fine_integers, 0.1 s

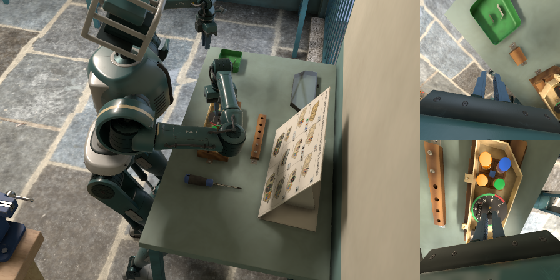R 329 94 100, 0 -1 -100, -97 -25 1, 11. L 269 448 151, 0 -1 -100, 45 -89 1, 17. Base. Camera 283 -1110 1256, 1 68 -74, 100 2 3
32945,9432,10028,24713,-19242,37,1065,26945,44836,15129,30483,7324,-25,1695,0,0,0

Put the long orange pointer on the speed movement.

33028,9399,9435,24715,-19248,54,11,26948,44833,15130,30484,7323,-26,1695,-3,3,-1
